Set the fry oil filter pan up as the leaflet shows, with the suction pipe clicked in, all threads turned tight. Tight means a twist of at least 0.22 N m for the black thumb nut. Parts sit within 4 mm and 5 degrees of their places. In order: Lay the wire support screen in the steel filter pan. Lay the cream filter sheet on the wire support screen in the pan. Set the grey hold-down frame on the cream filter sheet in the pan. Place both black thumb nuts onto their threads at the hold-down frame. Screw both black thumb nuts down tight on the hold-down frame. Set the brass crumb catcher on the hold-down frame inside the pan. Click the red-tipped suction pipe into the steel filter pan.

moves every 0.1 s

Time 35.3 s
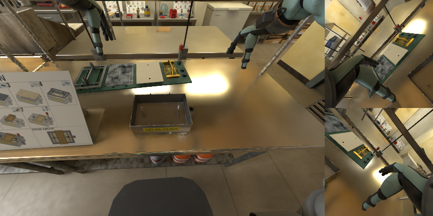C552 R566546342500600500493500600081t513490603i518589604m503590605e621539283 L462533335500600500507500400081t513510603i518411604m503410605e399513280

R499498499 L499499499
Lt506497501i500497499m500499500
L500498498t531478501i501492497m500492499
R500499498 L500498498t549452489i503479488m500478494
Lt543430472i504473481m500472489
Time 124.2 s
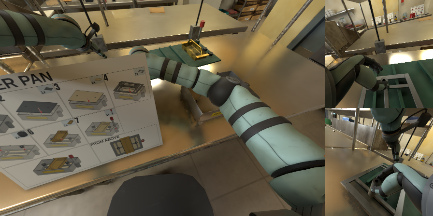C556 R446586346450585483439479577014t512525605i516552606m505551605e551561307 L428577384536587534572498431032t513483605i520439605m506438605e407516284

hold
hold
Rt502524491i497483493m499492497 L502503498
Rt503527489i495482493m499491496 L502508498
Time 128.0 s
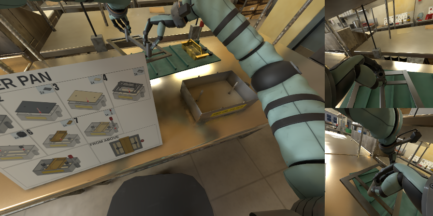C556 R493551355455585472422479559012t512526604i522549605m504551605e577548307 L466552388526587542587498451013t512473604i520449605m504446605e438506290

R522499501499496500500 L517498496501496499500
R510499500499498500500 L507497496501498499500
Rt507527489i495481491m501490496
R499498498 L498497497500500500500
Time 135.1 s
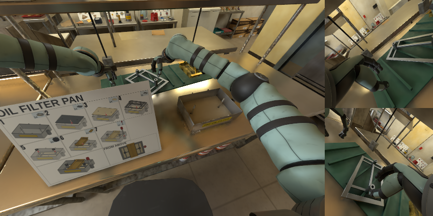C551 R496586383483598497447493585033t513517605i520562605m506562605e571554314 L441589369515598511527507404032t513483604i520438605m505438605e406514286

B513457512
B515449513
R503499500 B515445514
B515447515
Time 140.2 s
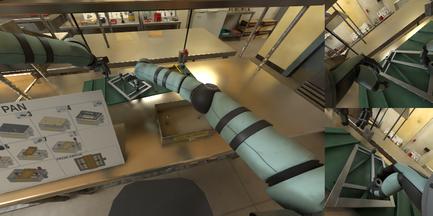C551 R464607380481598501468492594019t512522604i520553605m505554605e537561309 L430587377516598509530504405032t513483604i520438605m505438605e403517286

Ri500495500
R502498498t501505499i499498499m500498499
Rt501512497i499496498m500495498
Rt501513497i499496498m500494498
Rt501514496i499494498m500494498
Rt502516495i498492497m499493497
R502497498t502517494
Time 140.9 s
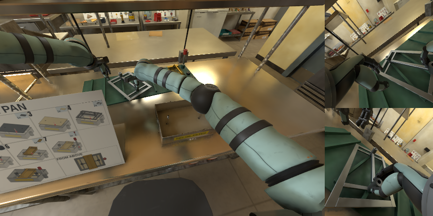C551 R464607380481598501468492594015t513525604i520551605m506552605e537561309 L430587377516598509530504405032t513483604i520438605m505438605e403517286

Rt502518494i498491497m500492497
hold
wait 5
R501496498
hold
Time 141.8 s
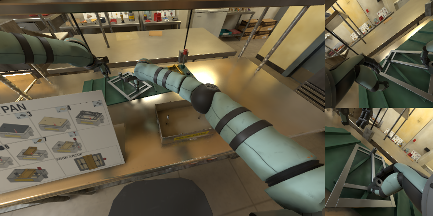C551 R464607380481598501468492594014t512525604i520550605m506552605e537561309 L430587377516598509530504405032t513483604i520438605m505438605e403517286

hold
R503496496
R505495495 L502498498
R508494493 L504498499
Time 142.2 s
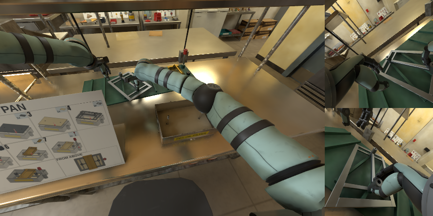C551 R465607379481598501468492594014t512525604i520551605m506552605e539561309 L431587377516598509530504405032t513483604i520438605m505438605e403517285

R511494490e517498505 L506498500
R514496486 L509498501501500501500
R516496484t502520493i498490496m499490495 L512498502501500502500
R518496483t503522492i498488496m499489495 L514498502501500502500
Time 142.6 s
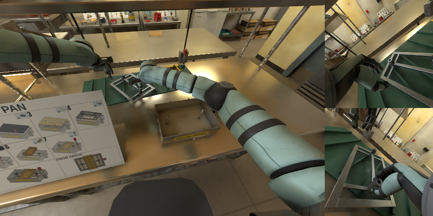C551 R471606374481598502468492594014t512526604i520551605m505552605e550561312 L434587378514599510530505405032t513483604i520438605m505438605e406517287

R517496483t503525490i498487495m499487494 L514499503502501502500
R517497484t503524490 L515501504
R517497484 L517504505
R517497484t503521492i497489496m500489495 L520507507
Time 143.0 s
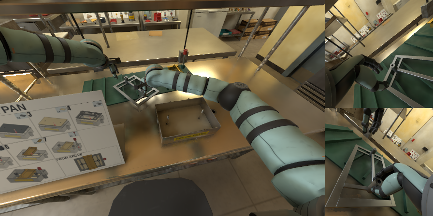C551 R478606367481598502468492594013t512526604i521550605m505552605e561562312 L441589381513599511529506405032t513483604i520438605m505438605e410518291

R517496484t502518493i497490496m500490495 L524510509e523510516
R516497484t502516495i498491497m500491496 L525511509
R516497484t502517494m499490496 L524510508
R514498486t502516495 L520511506
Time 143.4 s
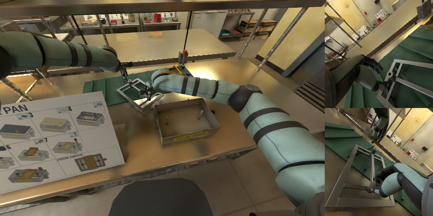C551 R484607361480598502468492594013t512526604i521550605m505553605e570563312 L451595386513599510529506405032t513483604i520438605m505438605e419523297

R511497489t502518493 L517508505
R507497492t502517495m500491496 L512506502
R504497495t502517494 L507503500
hold
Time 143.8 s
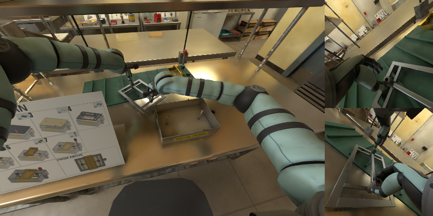C551 R487607359480598502468492594013t512526604i521550605m505552605e574563311 L455598388513599511529506405032t513483604i520438605m505438605e424526300

R501497498 L501498498
hold
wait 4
R500495499 L499498497
hold
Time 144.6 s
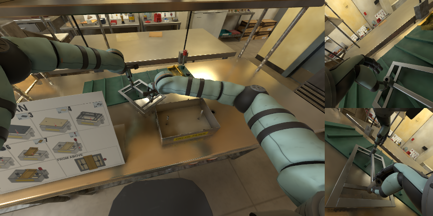C551 R487607359481598501468492594013t512525604i521550605m505552605e574563311 L455598388513599511529507405032t513483604i520438605m505438605e424526300

hold
hold
L501503498500499501500
L502509498
L502511498
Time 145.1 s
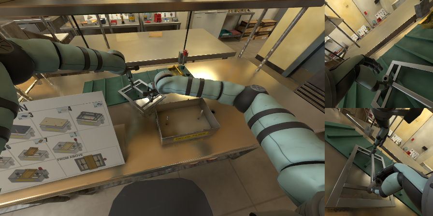C551 R487607359481598501468492594013t512525604i521550605m505552605e574563311 L455601388512599511530507405032t513483604i520438605m505438605e424527300

L501511498
L500509498
L500506498t500497500i500503500m500502500
L500504498t500495500i500505500m500505500
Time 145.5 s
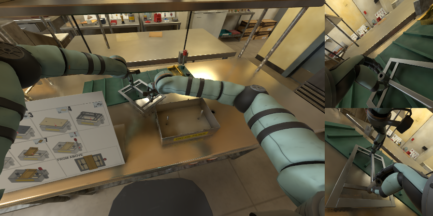C551 R487607359481598501468492594013t512525604i521550605m505552605e574563311 L455605388512599511530507405031t513483604i520439605m505439605e425530301

L500502498i500505500
L500500498t500496500i500505500m500505500
L500499498t500496500i500505500m500505500
L500499498i500505500m500505500
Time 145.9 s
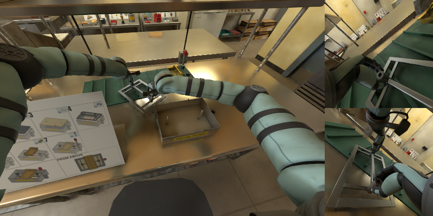C551 R487607359481598501468492594013t512525604i521550605m505552605e574563311 L455607388512599511530507405020t513477604i520445605m505445605e425531301

L500500498t500496500i500505500m500505500
Lt500502500i500506500m500503500
L501500498t500495499i499503499m500502499
Lt501484495i498507497m500506497
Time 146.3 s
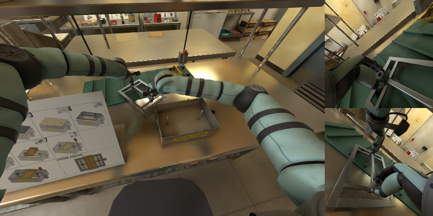C551 R487607359481598501468492594013t512525604i521550605m505552605e574563311 L455607388512599511530507405016t513477605i521449606m505447606e425531302

L500500498t502475490i498510495m499511494
Lt503474489i498511495m499512494
L500499498i498512496m499512495
hold
Lt502476490
Li497512495
L500497498
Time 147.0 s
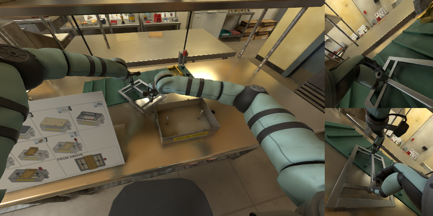C551 R487607359481598501468492594013t512525604i521550605m505552605e574563312 L455607388512599511530507405012t513474604i520450605m505448605e425532302

R500495499t503517494i497491496 L500494498e503498501
R500491498e500494503 L500490498
R501487498 L501485498
R501480497t504518493m500490495 L500479498
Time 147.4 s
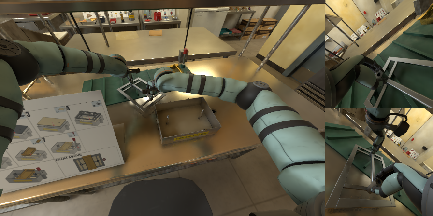C551 R487604358481598501468492594013t512525604i520550605m505552605e574560311 L456603387512599511530507405013t513474604i519449605m505448605e426528300

R502476497 L500477496
R502474497t504520492i498489495m500489494 L501473497
R503473498t503523491i498487495m499487494 L502472497
R505473498500499500500t504524491 L503472496500499500500
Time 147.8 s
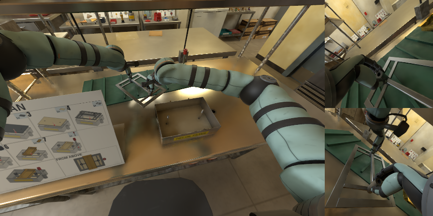C551 R487594358481598501467492594013t513526604i521550605m506552605e575554312 L456594387512599511530507405013t513474604i519449605m505448605e424523299

R509473497500497500500i497487495m499487494 L506473494501498500500
R513474495500496500500 L509474492501496500500
R516476495500496500500 L512475490500496500500e511486498
R516479495500496500500 L512478490500496500500
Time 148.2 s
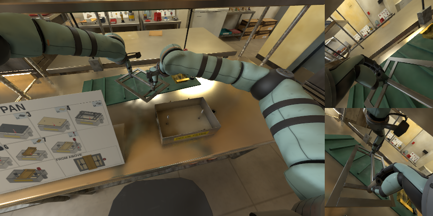C551 R492584357481598500462492592013t513526604i521550605m505552605e581549311 L459583384512599512534507406013t513474604i519449605m505448605e426516296

R514482496500497500500 L510482491500496501500
R509486497500498500500 L506486494
R506490497 L504490495500498500500
R503494498500499500500
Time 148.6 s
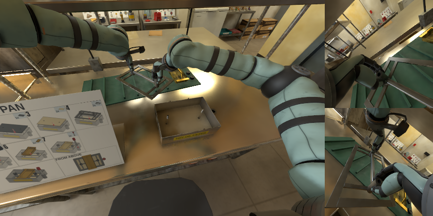C551 R497578356481598500459492591013t513526604i521550605m505552605e585546310 L463578382510599512538508408013t513474604i519449605m505448605e428511295

R501496498 L500496498
hold
Lt502476490m500513494
hold
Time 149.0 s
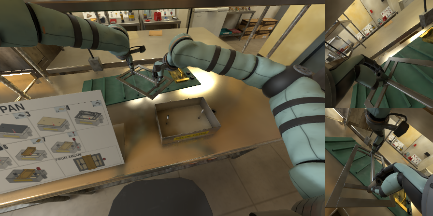C551 R497578356481598499458492591013t513526604i521550605m505552605e585546310 L463578382510599512539507408013t513474604i519449605m505448605e428511295

B498495504
B495487511
B491479519
B487471526
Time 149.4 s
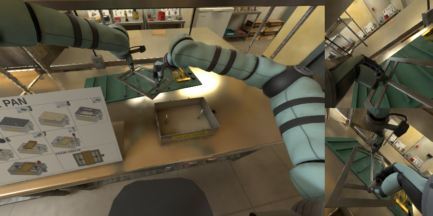C551 R497578356481598499458493591013t513526604i521550605m505552605e586546308 L463578382511599512539507408013t513474604i519450605m505448605e429511295

B484463532
B482456538
L501496498500500500500 B480450544
B478445548
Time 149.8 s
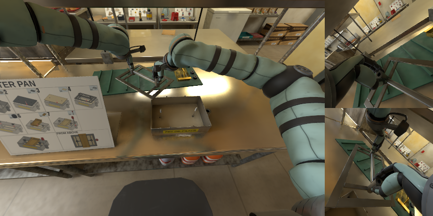C551 R497578356481598499458492591013t513526604i521550605m505553605e585546309 L463578382511599512539507408013t513474604i519450605m505448605e427511298

B477441551
L502497498 B476439553
B476438554
B476437554
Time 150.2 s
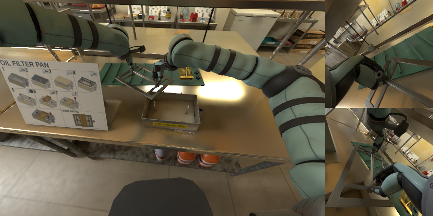C551 R497578356481598499458492591013t513526604i521550605m505552605e584546310 L463578382511599512539507408013t513474604i519450605m505448605e427511298

B476439552
B477443550
B479446547
B481452542
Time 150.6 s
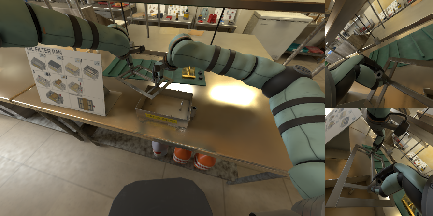C551 R497578357480598499458492591013t513526604i521550605m505552605e584546310 L463578382510599512539507408013t513474604i519450605m505448605e428512296

B483458537
B486465530
B489473523
B492482516
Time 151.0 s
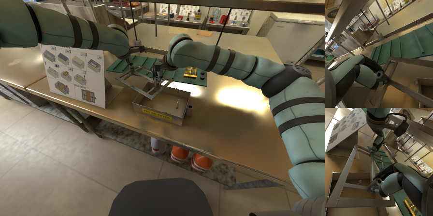C551 R496578357480598499458492591013t513526604i521550605m505552605e583546310 L462578382510599512539507408013t513474604i519450605m505448605e426512296

Rt503523491m499486493 B496491509
hold
hold
hold
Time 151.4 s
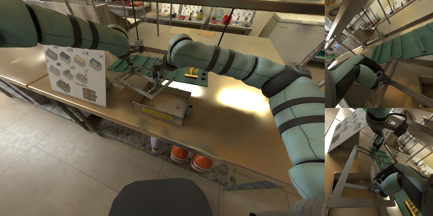C551 R497578356481598499458492591012t512527604i520550605m504552605e585546310 L463578382511599512539507408013t513474604i519450605m505448605e429512295

hold
hold
hold
hold
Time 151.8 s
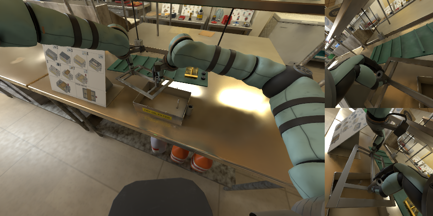C551 R497578356480598500458492591012t512527604i520550605m504552605e585546310 L463578382510599512539507408013t513474604i519450605m505448605e428511295

hold
R503497497500499500500 L502497496500499500500
R508497495500498500500 L506497492500498500500
R515497493500496500500 L511497488501496500500
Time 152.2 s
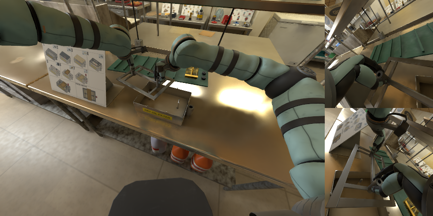C551 R499578355481598499457492590012t512527604i520550605m504552605e587546309 L464578381510599512540507409013t513474604i519450605m505448605e429510294

R521497491500495500500 L516497484501495500500t501476490m499514493
R524498489500494500500 L519498481500494500500
R526498489500493500500 L520498480500493500500
R527498489500493500500 L521498479500492500500
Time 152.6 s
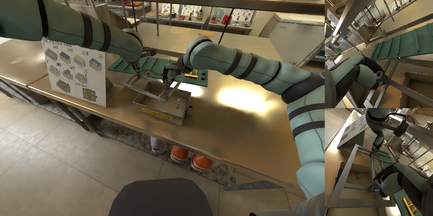C551 R510579352481598497447492585012t512526604i520550605m504552605e597547304 L473579373509599514550508414013t512474604i519450605m505448605e435506293

R527499489500493500500 L522499478500492500500
R527499489500492500500 L522499478500493500500
R526499489500493500500 L521499479500493500500
R521502491500494500500 L517503483499494500500
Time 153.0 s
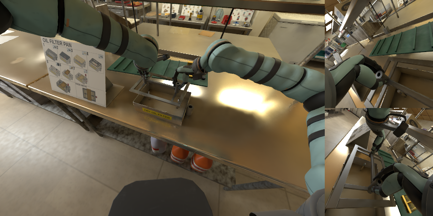C551 R521580347481598496438491578012t512526604i520550605m504552605e608548297 L483580364507599515559508420013t512474604i519450605m505448605e444503292

R514507494499496499500 L511506488499496500500
R506511497499498499500 L505510493500498500500
R501512498 L500512496
R499509498 L498510498
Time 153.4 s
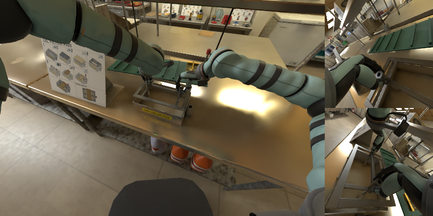C551 R524586346482598494436493576012t512526604i520550605m504552605e611551294 L485586362507599515561507421013t512474604i519450605m505448605e449504293

R499504498 L498505498
R499500498
hold
L499497498
hold
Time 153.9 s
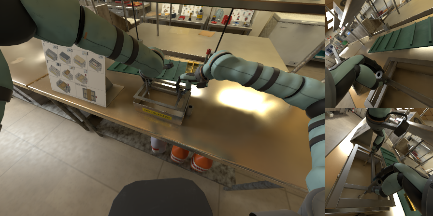C551 R524587346482598494436493576012t512526604i520550605m504552605e611552294 L485587362507599515561508421013t512474604i519450605m505448605e449505294

hold
hold
R499497498 L498497498
R498498498
L498497498i499511496
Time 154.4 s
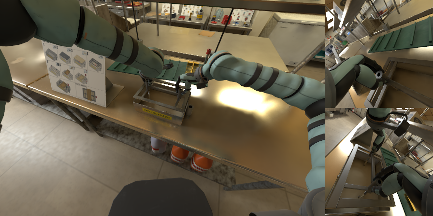C551 R524588346482598494436493576012t511526604i520550605m504552605e611552294 L485587362507599515561508421013t512474604i519450605m505448605e449505294

hold
hold
R499499498501500500500 L499499498
R499501497 L499501497501500500500e504502501
R499502497501500500500 L499502497e505502501
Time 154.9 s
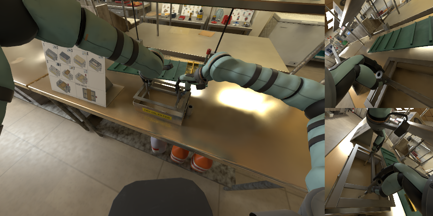C551 R524589346481598495436492576012t512526604i520550605m504552605e611553294 L485588362507599515561508421012t512474604i520450605m505448605e450505294

R500503498 L499502497
R500503498 L499503497
R499504498 L498504498
R499505498 L498505498
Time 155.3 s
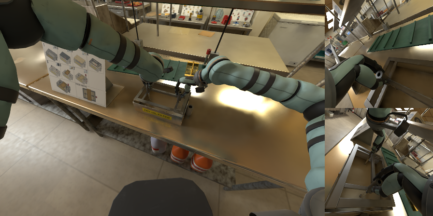C551 R524591346481598495436492576012t512526604i520550605m504552605e611555294 L485591362507599515561508421012t512474604i520450605m505448605e451507294

R499506498 L499506498
R499508498 L499507498
R499510498 L499509498
R499512498 L499513498
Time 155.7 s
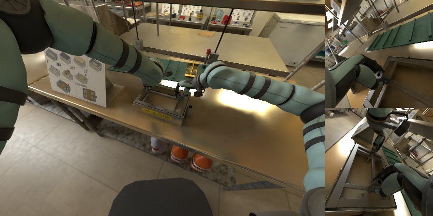C551 R524597346481598495436492576012t512526604i520550605m504552605e611558294 L485596362507599515561508421012t512474604i520450605m505448605e452509296

R499514499 L499515498
R499516499 L499516498501500499500e499516508
R499516498 L499517498e496520510
R499513498 L499513498e498517508
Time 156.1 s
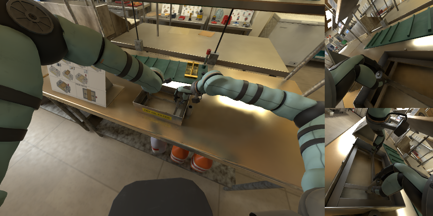C551 R524605346481598495436492576012t512526604i520550605m504552605e611563293 L485605362507598516561508422012t512474604i520450605m505448605e451516299

R499509498 L499508498e499512505
R499505498 L499504498
R499502498 L499502498
hold
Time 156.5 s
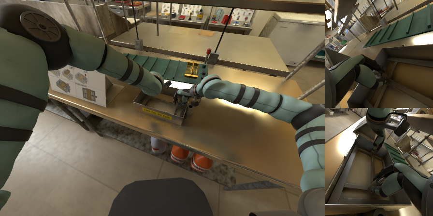C551 R524608346481598495436491576012t512526604i520550605m504552605e611565293 L485608362507598516561508421012t512474604i520450605m505448605e451518300

hold
R499501499t502518493i498490496m501489494 L499501498t502482494i499508498m500511495
Rt501506498i499497499m501496498 Lt501494498i499503499m500504498
Rt500499500i500501500m500501500 Lt500501500i500499500m500499500
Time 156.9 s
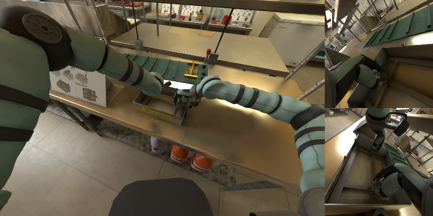C551 R524609347481598495436491576013t511525604i520550605m504552604e611565293 L485608362507598516561508422013t513474604i521450605m505447605e451519300

Rt500499500i500501500m499501500 L499500499t499501500
R499498499t500499500i500502500m499502500 L499499499t499502500i500498500m500499500
R499496498t500498500i500502500m499502500 L499496499t500502500i500498500m500498500
R499492498t500495500i500507500m500506500 L499492498t500505500i500493500m500494500
